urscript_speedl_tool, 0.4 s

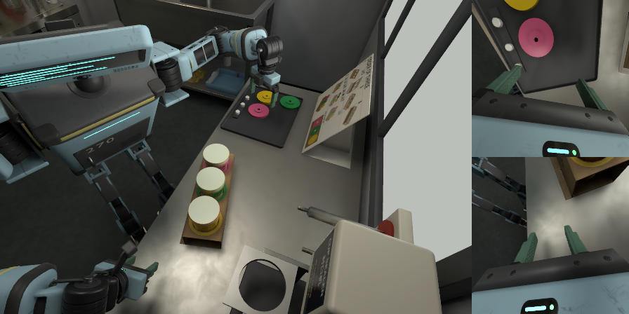R -221 678 195, 14 82 56, 97 0 -24, 55. L 129 612 837, 0 100 0, 63 0 -77, 110. Base. Camera 751, 3 77 64, 100 -3 0

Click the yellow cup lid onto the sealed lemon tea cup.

speedl(in_tool([0.000, 0.000, 0.000, 0.00, 0.00, 0.00]), a=5) # right
rq_move(129) # right
speedl(in_tool([0.188, -0.130, 0.072, 0.00, -0.01, 0.02]), a=5) # left
rq_move(0) # left
set_base([0.000, 0.000, 0.000])
